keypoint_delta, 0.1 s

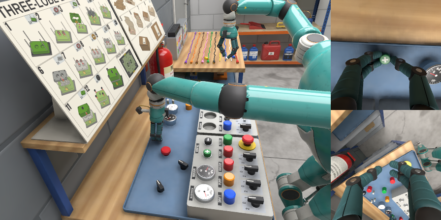R 289 445 1192, -1 100 0, 75 1 -66, 16, tips 0 -17 146, 12 16 147, -12 16 147. L -74 593 739, -6 100 3, 20 -2 98, 17, tips 0 18 145, 12 -17 146, -12 -17 146. Base. Camera 1435, -4 54 84, 100 8 0

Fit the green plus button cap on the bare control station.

R500500500496500503503500497t500500500i500500500m500500500 L500500500497501485503500515t500494498i500505499m500505499
